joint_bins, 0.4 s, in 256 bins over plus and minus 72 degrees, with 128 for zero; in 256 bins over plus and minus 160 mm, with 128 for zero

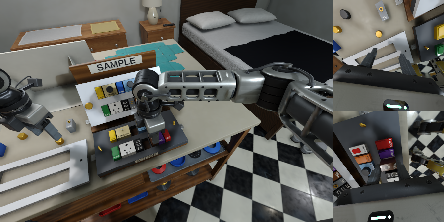R joints 72 16 -89 95 -107 87 154, 399 -3 74, 0 1 -100, -96 -26 0, 43. L joints 87 66 -98 105 86 -80 16, 419 320 116, 0 -1 -100, -39 -92 1, 62. Torso joints 434. Base. Head -8 48. Camera 118 -11 505, 66 -9 -75, -14 -99 0

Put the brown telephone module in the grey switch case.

126 128 127 127 126 126 127 77 128 128 128 128 128 128 128 145 128 128 128 128 128 128
